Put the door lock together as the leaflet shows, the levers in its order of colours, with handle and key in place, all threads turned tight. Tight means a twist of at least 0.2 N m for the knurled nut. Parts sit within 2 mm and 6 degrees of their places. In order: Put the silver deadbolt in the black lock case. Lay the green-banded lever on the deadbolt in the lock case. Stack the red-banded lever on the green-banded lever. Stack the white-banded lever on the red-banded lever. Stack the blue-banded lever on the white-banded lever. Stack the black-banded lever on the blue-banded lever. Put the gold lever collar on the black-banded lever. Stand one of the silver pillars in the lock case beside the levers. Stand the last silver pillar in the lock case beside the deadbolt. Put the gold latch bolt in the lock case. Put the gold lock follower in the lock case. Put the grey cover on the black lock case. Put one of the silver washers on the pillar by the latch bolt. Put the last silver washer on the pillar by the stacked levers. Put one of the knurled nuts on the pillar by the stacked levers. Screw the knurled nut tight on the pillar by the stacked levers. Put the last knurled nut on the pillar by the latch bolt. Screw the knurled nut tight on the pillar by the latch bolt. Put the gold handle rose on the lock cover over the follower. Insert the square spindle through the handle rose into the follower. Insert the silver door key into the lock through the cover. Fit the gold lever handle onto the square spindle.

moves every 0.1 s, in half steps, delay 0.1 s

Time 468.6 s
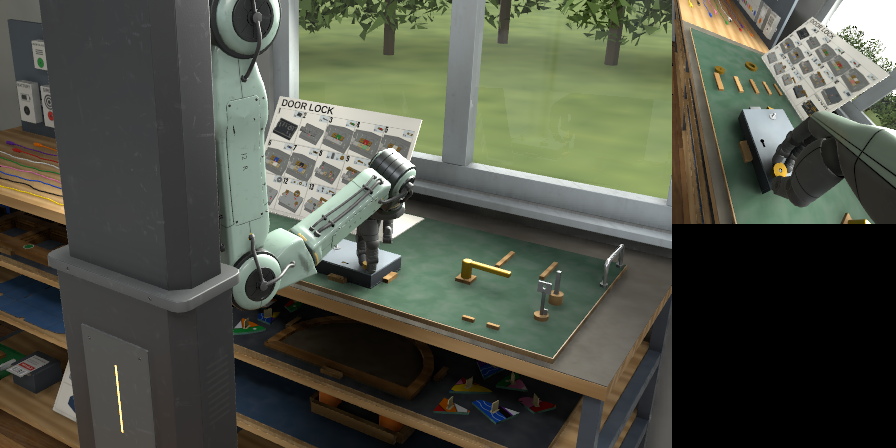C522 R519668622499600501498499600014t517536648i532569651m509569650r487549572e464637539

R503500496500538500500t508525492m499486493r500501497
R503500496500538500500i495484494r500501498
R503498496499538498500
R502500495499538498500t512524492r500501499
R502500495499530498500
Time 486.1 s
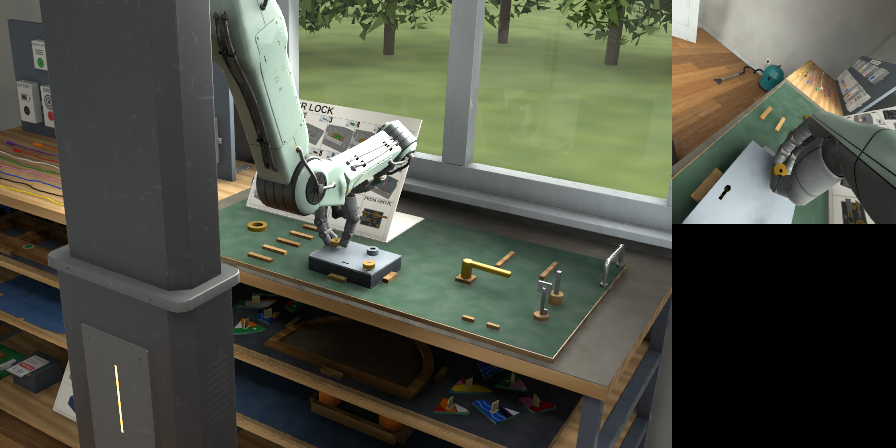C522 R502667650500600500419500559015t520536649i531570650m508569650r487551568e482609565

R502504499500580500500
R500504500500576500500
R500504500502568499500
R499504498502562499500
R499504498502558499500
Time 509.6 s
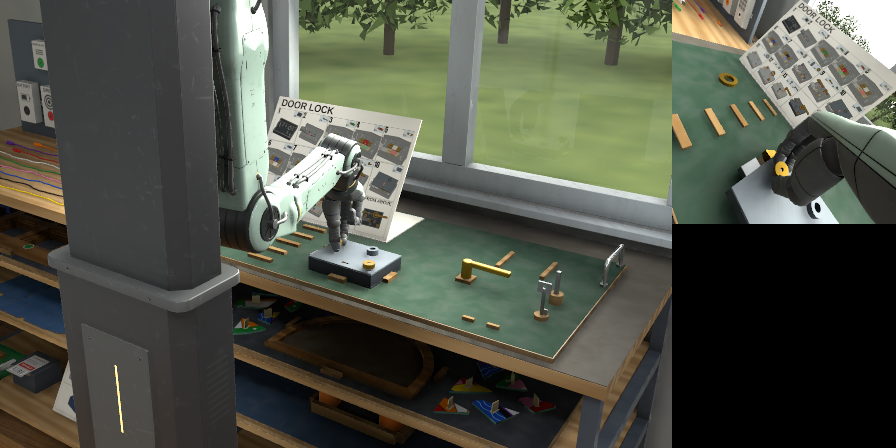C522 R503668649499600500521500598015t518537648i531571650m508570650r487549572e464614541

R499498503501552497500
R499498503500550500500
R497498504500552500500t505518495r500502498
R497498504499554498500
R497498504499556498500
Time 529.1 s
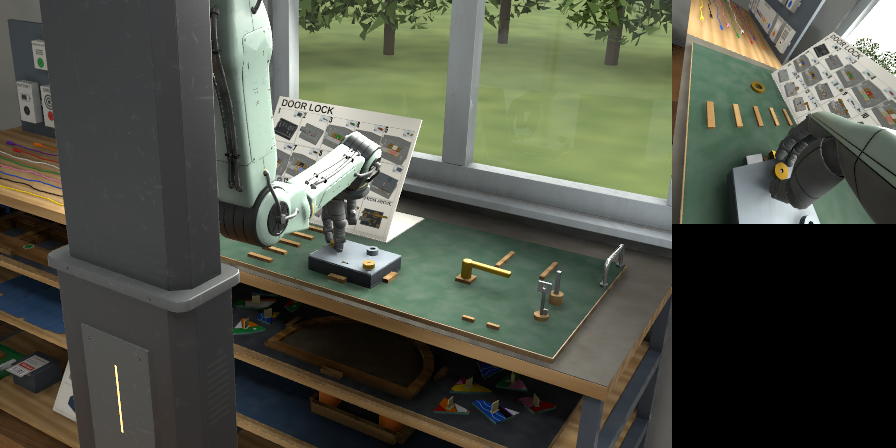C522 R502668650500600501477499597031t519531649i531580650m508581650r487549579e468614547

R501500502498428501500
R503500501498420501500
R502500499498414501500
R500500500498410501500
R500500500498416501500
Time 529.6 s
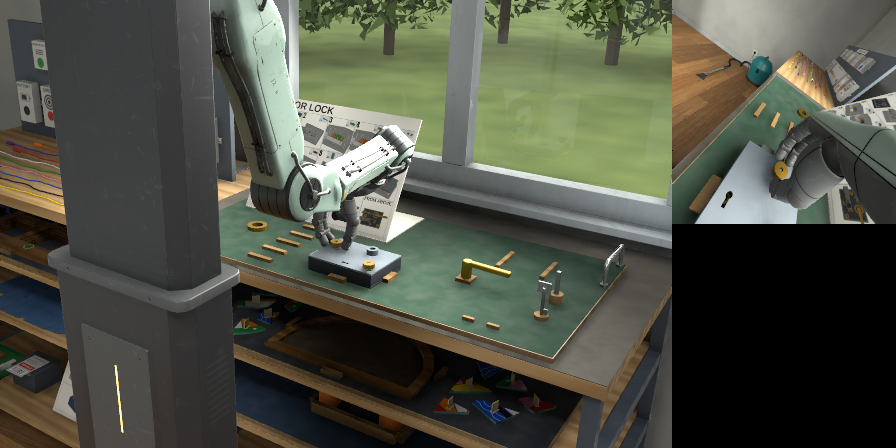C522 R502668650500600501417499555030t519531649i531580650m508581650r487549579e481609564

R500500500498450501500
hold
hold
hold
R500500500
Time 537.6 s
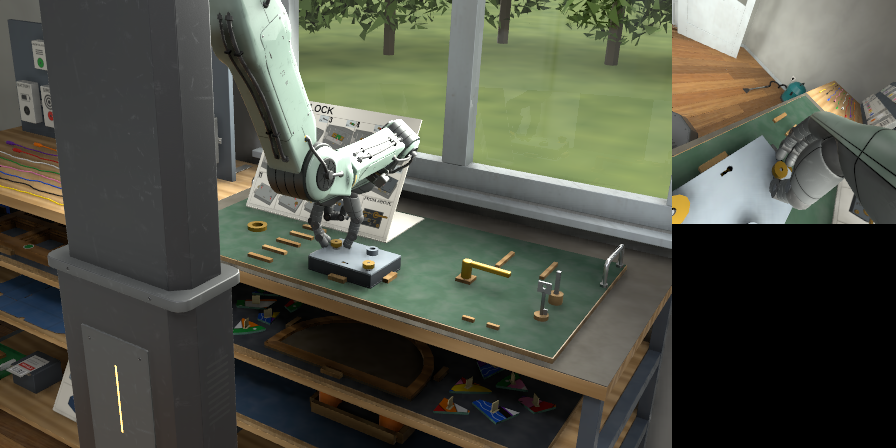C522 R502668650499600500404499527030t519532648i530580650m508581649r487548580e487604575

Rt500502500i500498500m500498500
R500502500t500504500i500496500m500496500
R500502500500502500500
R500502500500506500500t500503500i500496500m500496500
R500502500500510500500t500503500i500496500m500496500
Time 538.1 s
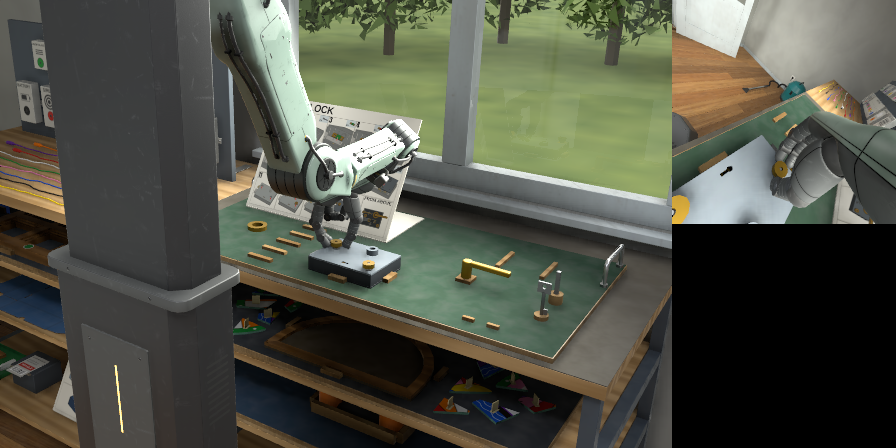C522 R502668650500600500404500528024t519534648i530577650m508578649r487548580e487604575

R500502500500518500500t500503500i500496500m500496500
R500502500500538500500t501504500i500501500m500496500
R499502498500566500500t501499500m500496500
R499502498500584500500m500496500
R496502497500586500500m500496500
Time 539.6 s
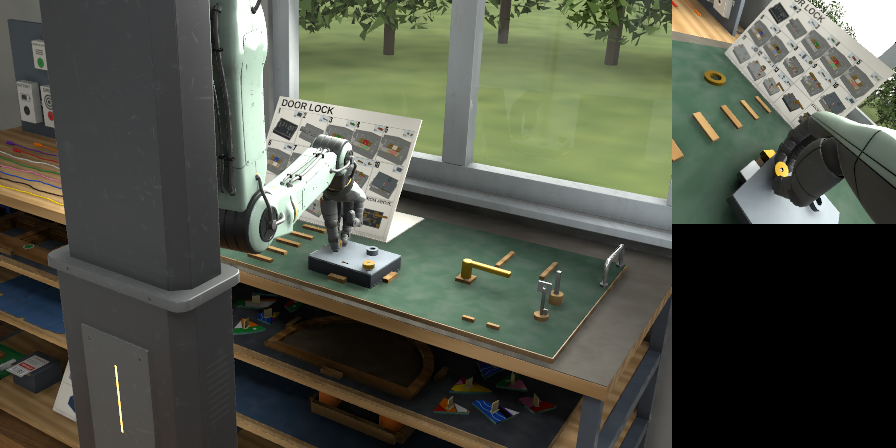C522 R503668649500600500528500596016t517537648i530573649m508570649r487548573e464614541

R497500504501552497500
R497500504499552498500r500501497
R498500505500554500500
R498500505502558499500
R498500505502558499500t505517496i499495498r500501498
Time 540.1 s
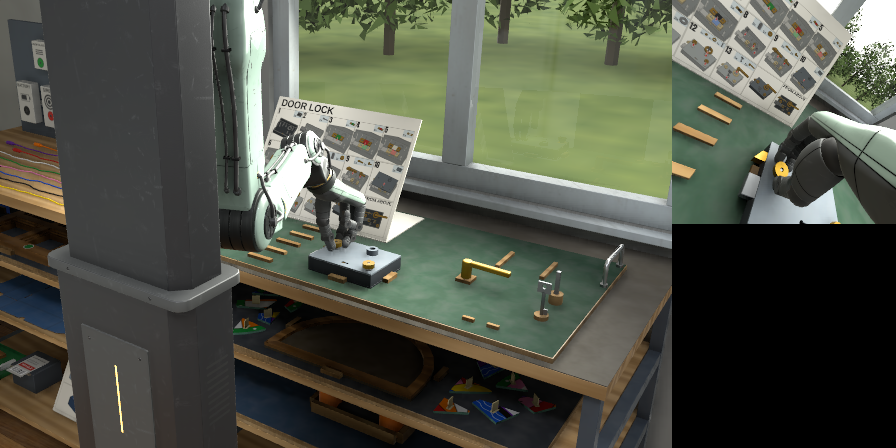C522 R503668649500600500574500567016t516537648i530573649m508570650r487550569e464614541

R498500505500562500500
R498500505500568500500
R498500505499572498500
R499500507499578498500
R499500507500584500500
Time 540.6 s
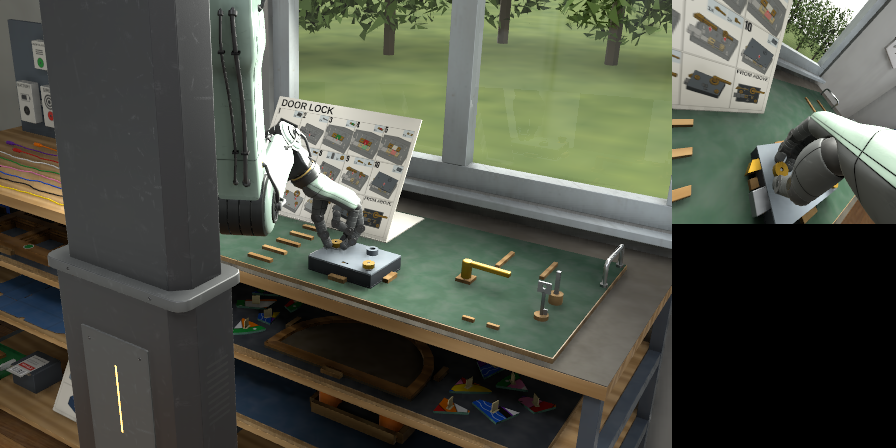C522 R502668649500600500599500510016t516537648i530573649m508571650r487551567e464613554

R501500506500588500500
R501500506499588498500
R501500506499568498500
R501500506498534501500t506516495i499494498m499490495r500501500
hold
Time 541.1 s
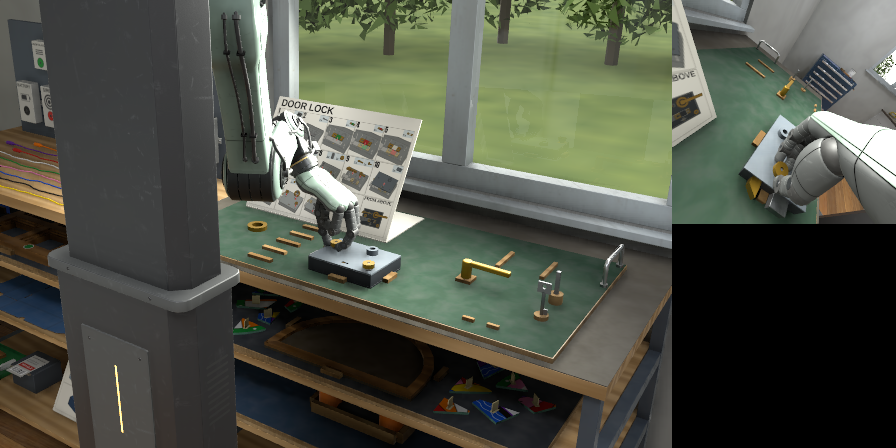C522 R502668649500600500582500443016t516538648i530574649m508571650r487551567e466606577

hold
hold
Rt503508498i500496499m500495498
Rt499500500i500499500m500500501
R503500505502496499500t500499500i500501500m500501500
R503500505502494499500
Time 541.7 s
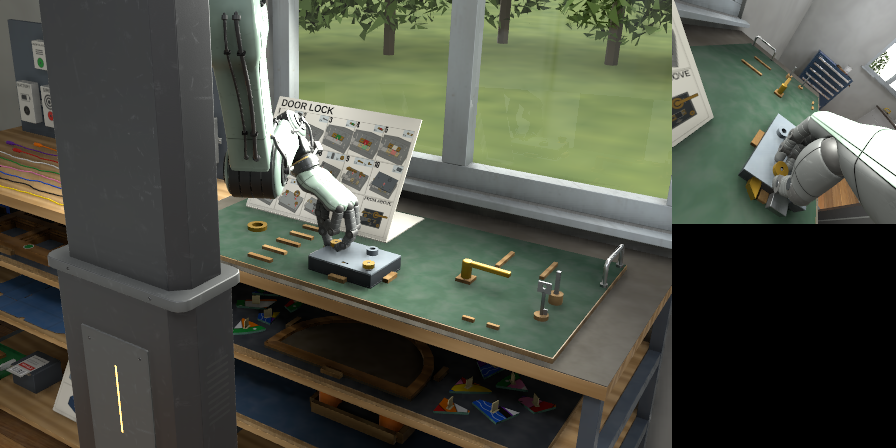C522 R502668649500600499581500442017t517537648i530574649m507572650r487552567e467606579

R500500504499490498500t501500500i500501500m500501500
R500500504499480498500t501499500i500502500m500501500
R501500502502452499500t501496500i500505500m500505500
R501500502503426501500t501495500i500505500m501509499r500498505
R500500500500416500500t502496500m501509499r500498506
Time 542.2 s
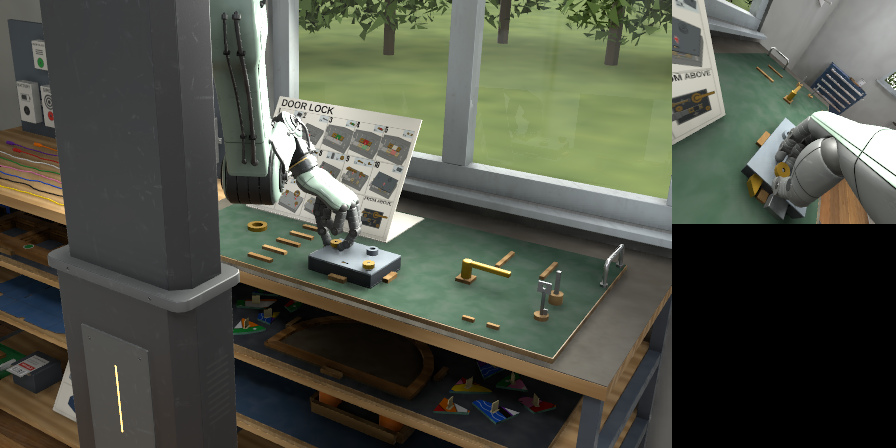C522 R502668650500600500592499460022t517535648i530577649m507574650r487552567e466608572

R502500499500416500500t502499501i500501501r500499506
R500500500502420499500m500501501r500499507
R499502498502424499500m500498500r500499506
R501502497502430499500m500498500r500498505
R501502497503436501500i501500500
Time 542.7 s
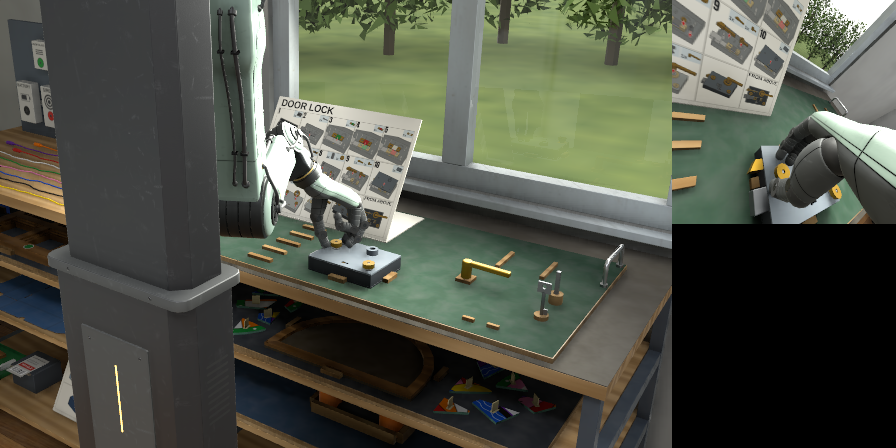C522 R502668650500600499594500535031t520532649i530580650m508582650r487549577e464613550

R499502498503442501500
R500502500500444500500
R502502499500446500500t499499499
R502502499503448501500
R500502500501450502500
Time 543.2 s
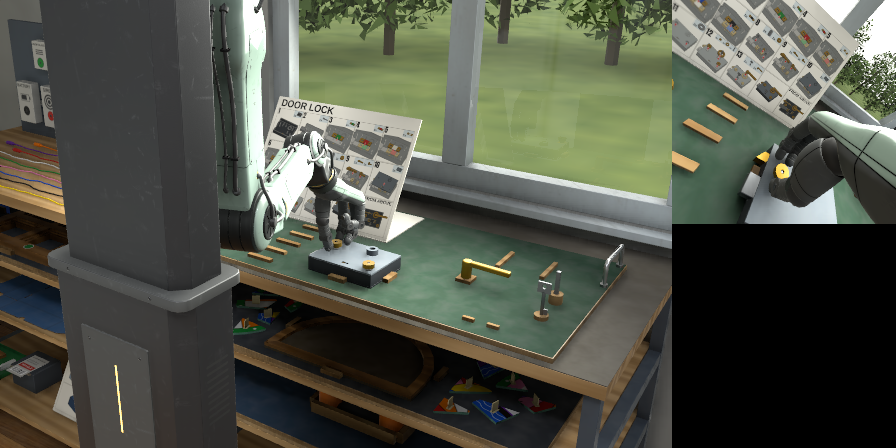C522 R502668650500600500560500580030t520532649i531580650m508581649r487548579e464614541

R500502500500450500500
R500502500500450500500
R500502500501448502500
R500502500501448502500i499500500
R502500499500448500500
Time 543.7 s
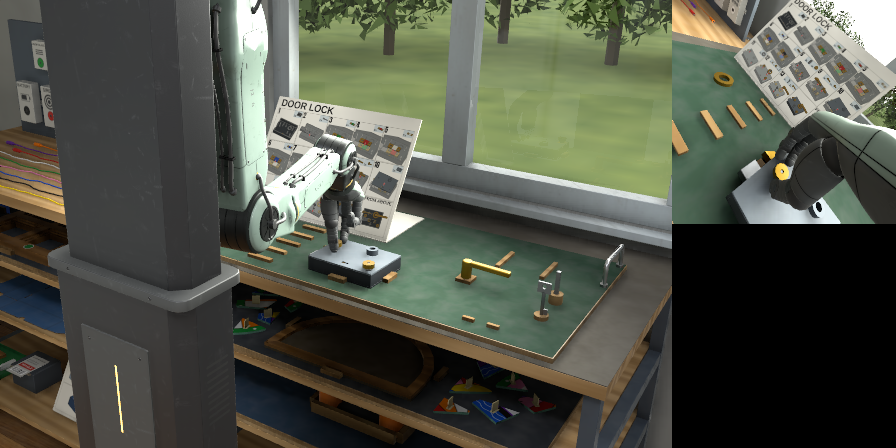C522 R502668650500600501516499599031t519531648i531580650m508581649r487548579e465614542

R502502499500444500500t501504500i499498500m500498500r500500499
R502502499498438501500t501508499i500496499m500496499r500500497
R500502500498434501500t500499501i501501500m500500501r500500499
R501502502500430500500t499498501m500501501r500500502
R502502504500422500500t498496501
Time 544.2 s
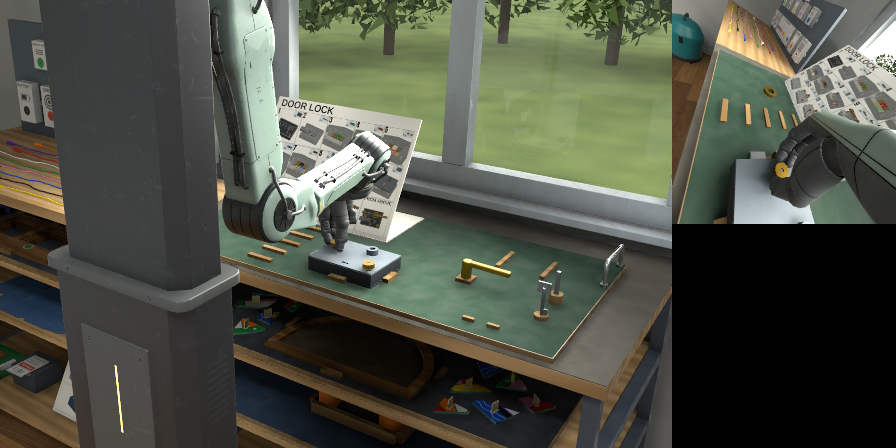C522 R502668650500600501460499592025t521534648i530578650m508579649r487548577e472613552

R501502502498416501500i500501500m500501500
R503502501498410501500
R503502501498412501500t497498500
R502502499498442501500
R500502500497478499500
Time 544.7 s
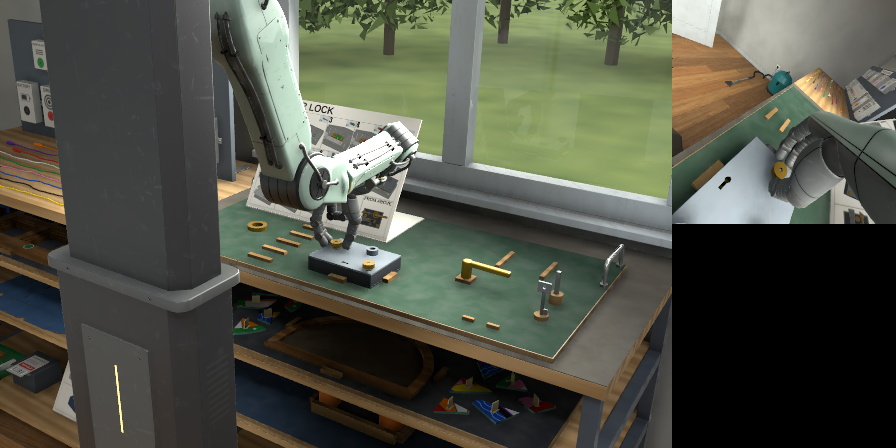C522 R502668650500600501410499543030t520532649i531581650m508581650r487548580e486606572

hold
hold
hold
hold
Rt501504500i500497500m500496500
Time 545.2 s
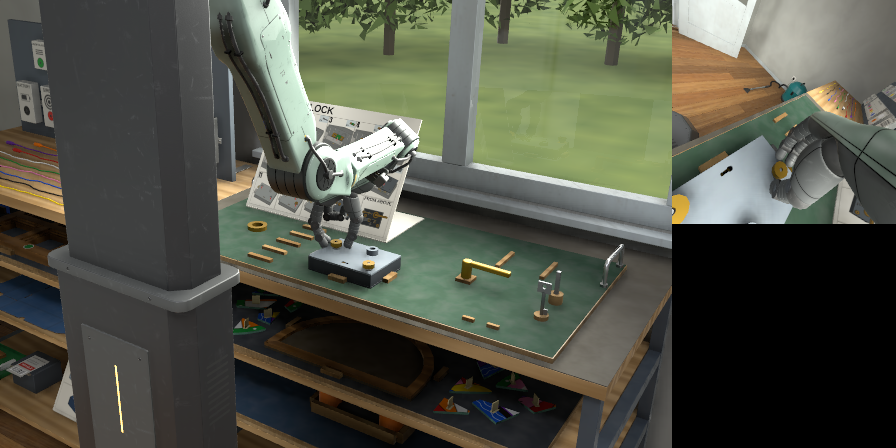C522 R502668650500600500404500527031t518531649i531581650m508581650r487548580e487604575

R500502500500502500500t501506500i500495500m500495500
R500502500500504500500m500495500
R499502498500508500500t501506500i500495500m500494500
R499502498501516502500t500505500i500495500m500494500
R500502500501528502500t501500500i500499500m500494500
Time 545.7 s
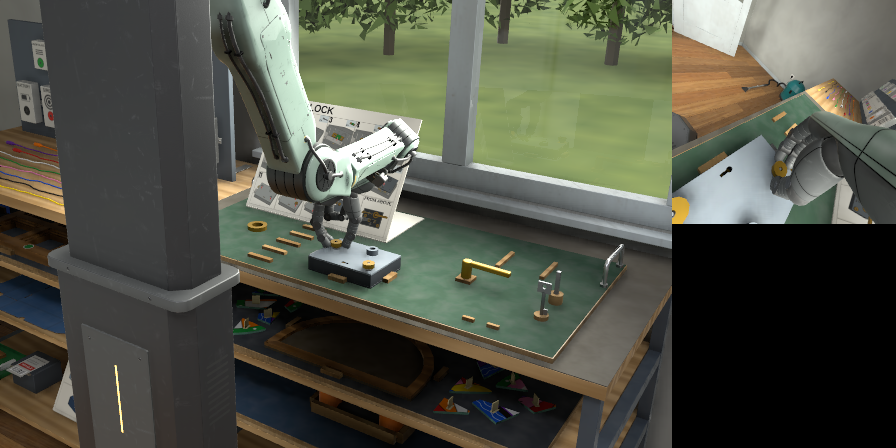C522 R502668650500600500404500529022t519535649i531576650m508576650r487548580e486605574

R500504500500554500500m500494500
R499504498500580500500t501503499i499498499m500499499
R498504496500586500500t502510498i499495499m500498498r500500499
R498504496500582500500t503517496i499492498m500495497r500500496
R496502497502578499500t505521494i499491497m499492496
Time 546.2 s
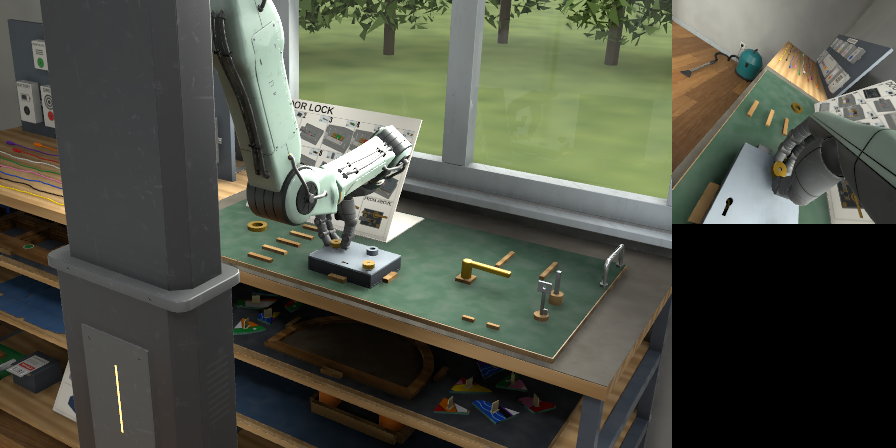C522 R503668650500600500435500576017t517536649i531574650m508570650r487548580e478611560

R496502500502570499500i499491497r500500496
R496502500502564499500t507519494r500500496
R494502501502562499500m500495498
R494502501502558499500t509519495r500500497
R495502503503554501500r500501497
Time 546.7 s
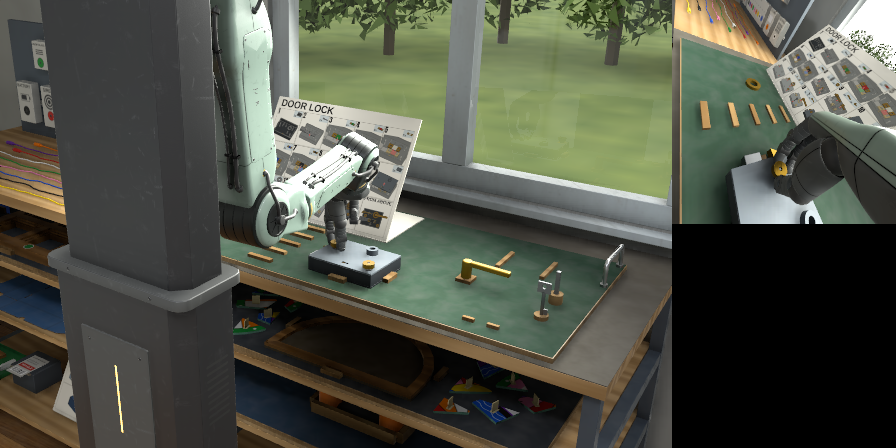C522 R503668649500600500494500600012t515538648i531572650m507567648r487548574e467614545

R493502504503552501500
R493502504500552500500i498491497r500501497
R494502505500552500500
R494502505502552499500t510519494r500501498
R494502505502552499500
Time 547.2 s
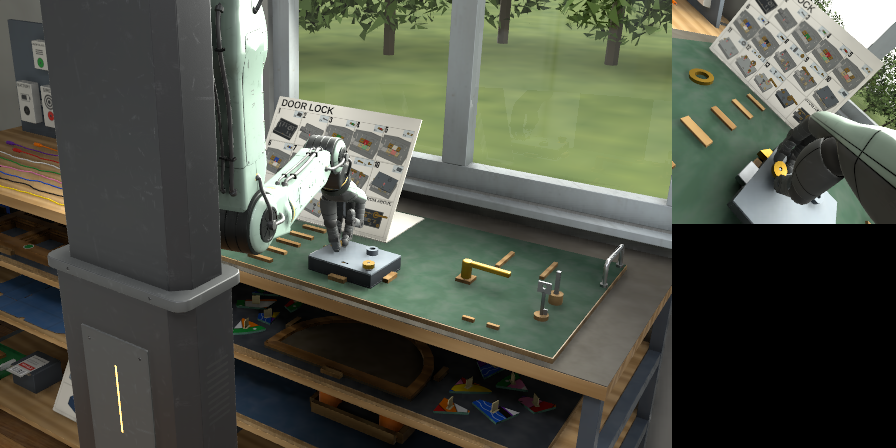C522 R503668649500600500543500590013t514538648i531572650m508567649r487549569e464614540

R495502507502554499500
R495500507502556499500t511519495i498490497r500502499
R495500507500558500500
R496502509500560500500
R497502511502566499500
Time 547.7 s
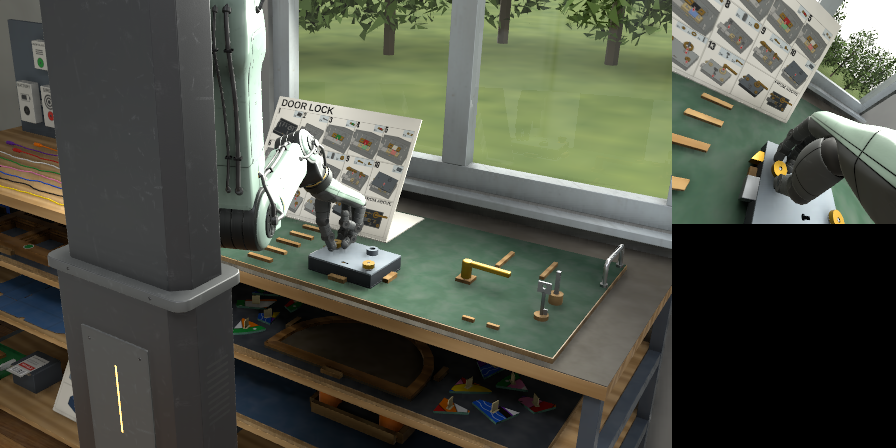C522 R503668649500600500582500557013t515539648i531573650m508568649r487552568e464614543

R497502511502570499500
R497502511499576498500t512519494i497489496m500496498
R499502512499582498500
R499502512500586500500
R501502511500588500500t505518494i499491497m500494497
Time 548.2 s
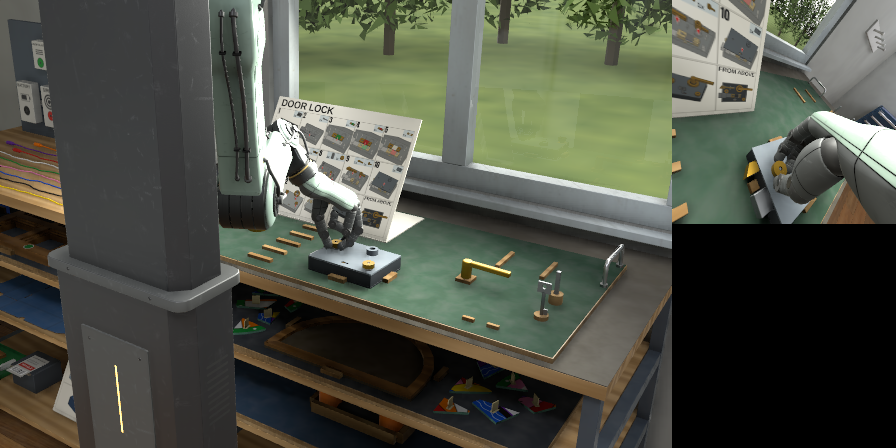C522 R502668648500600500600500492013t516539648i531573650m508568649r487552568e465611561

R502500512499580498500
R504500512499548498500
hold
Rt509517496
hold
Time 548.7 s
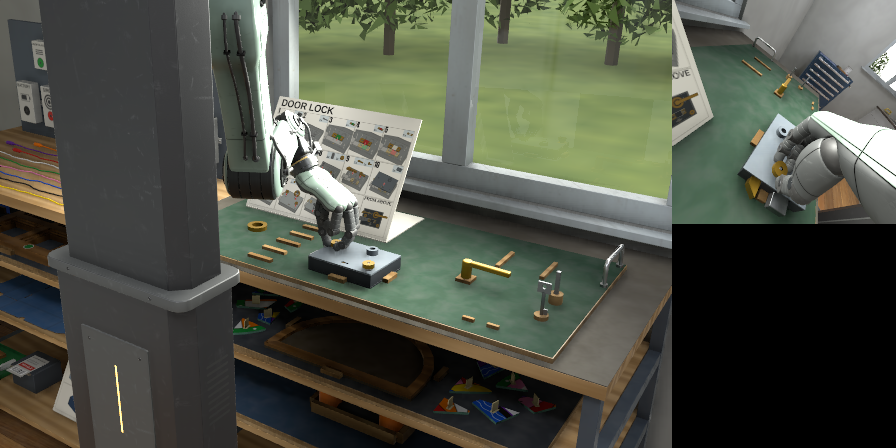C522 R502668649500600499582499442012t513540648i531573650m508569649r487552568e466606578

Rt506512497i498494498m500495498
Rt502503499i500498499m500498499
Rt500499500i500501500m500501500
R504500507502498499500
R504500507502494499500t501499500i500501500m500501500
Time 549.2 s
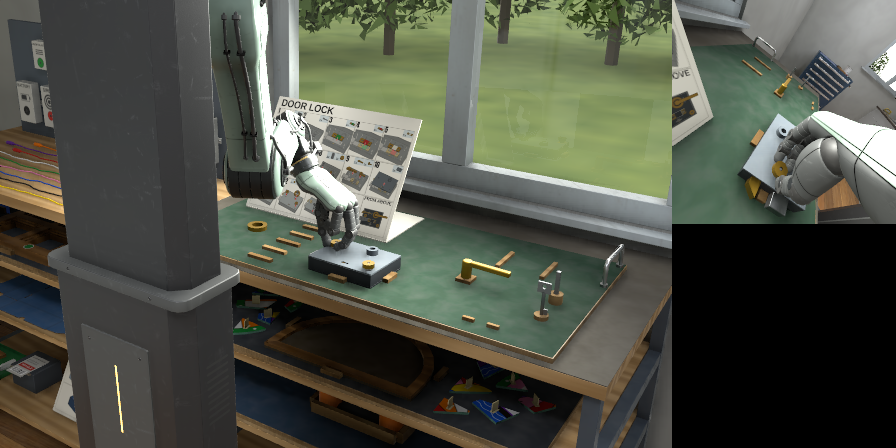C522 R502668649500600499582500442014t513538648i532574650m508570649r487552568e467606578

R504500507500490500500t501499500i500501500m500501500
R502500508500478500500t501497500i500504500m500504500
R501500506502450499500t504493500i500506500m501511500r500498504
R503502505502424499500t507493500m501512500r500497507
R501500502502414499500t506496500i499503500m501510500r500497508
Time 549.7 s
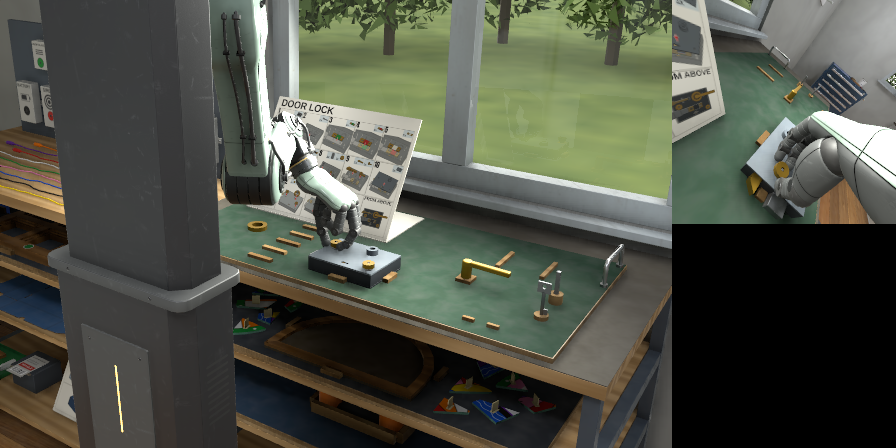C522 R502668650500600499592500461023t513535648i531578650m508575649r487551568e466608572

R499500498502414499500t503500501m500502501r500499507
R499500498502418499500t501501501i499501501m500498501r500500505
R500500500502426499500r500500503
R502502499502430499500r500500502
R502502499502436499500
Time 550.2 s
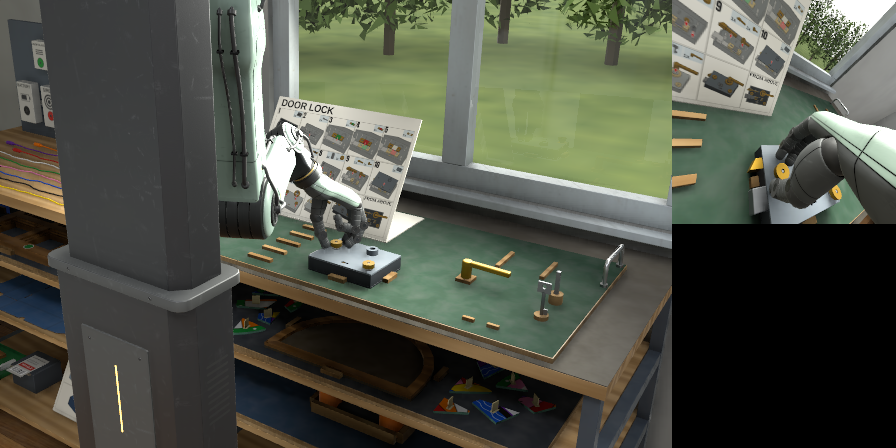C522 R502668650500600500593500536031t519531649i530581650m508581650r487549579e464613550

R499502498501442502500
R499502498501444502500
R500502500502446499500i501499499
R500502500502448499500
R500502500500450500500
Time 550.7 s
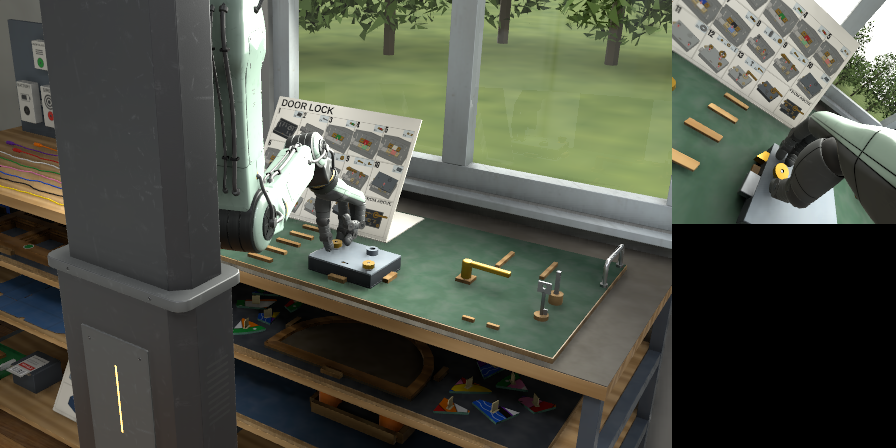C522 R502668650500600500563500578031t519532649i530581650m508581650r487549580e464614540

R502502499501450502500
R502502499501448502500
R502502499500448500500
R501502502500448500500
R501502502500446500500
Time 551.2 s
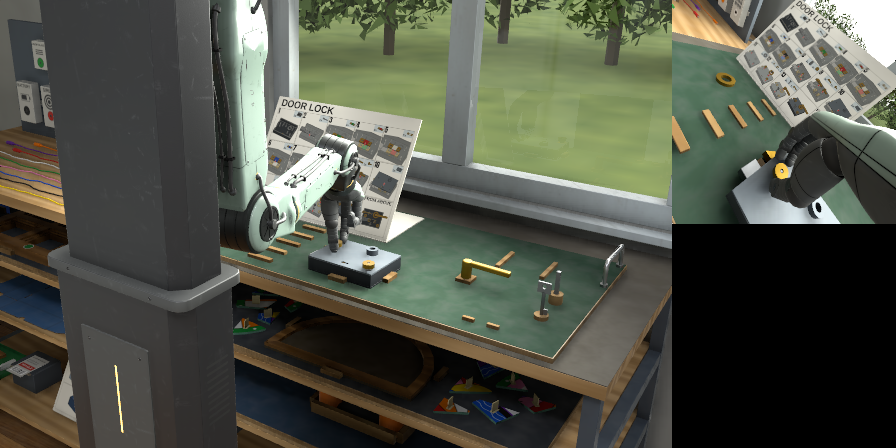C522 R502668650500600501519499598030t520532649i531580649m508581650r487549580e465614542

R502502499500442500500
R502502499498436501500
R503502501499436503500
R501502502499458503500t499499500
R500502500
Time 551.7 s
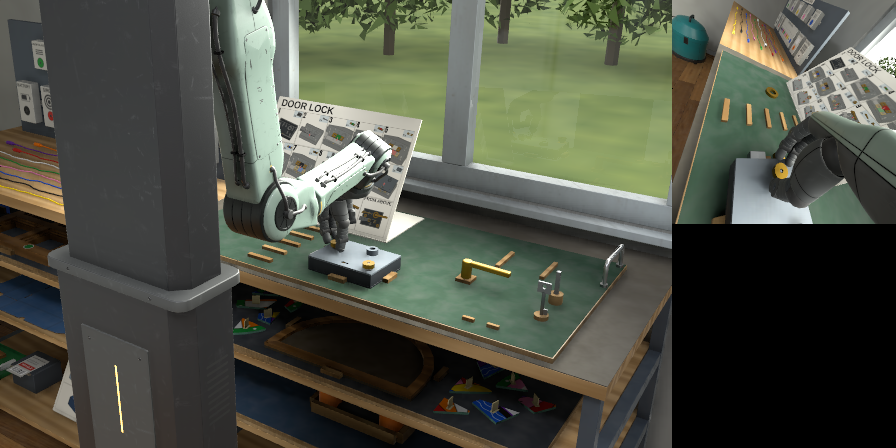C522 R502668650500600501464500593030t520532649i531580649m508581650r487549580e472613552

hold
R499502498500500500500
hold
Rt500501500m500498500
Rt500505500i500497501m500495500
